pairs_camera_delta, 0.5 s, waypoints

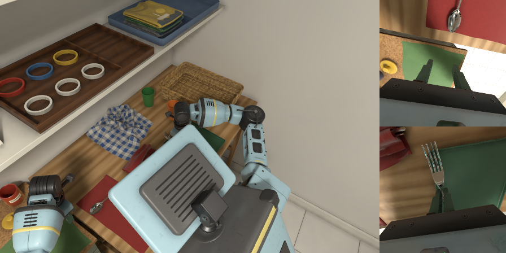R -47 77 1264, -6 67 74, 51 -62 60, 6. L -452 322 934, -8 67 74, 82 46 -33, 48. Base. Camera 1867, 7 -67 -74

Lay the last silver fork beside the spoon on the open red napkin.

R: position x=-105 y=+67 z=-102 rotation rx=+2.3 ry=-22.5 rz=-24.8 grip=-6 | L: position x=+0 y=+0 z=+0 | base forward=+0 left=+0 turn_left=+0.0
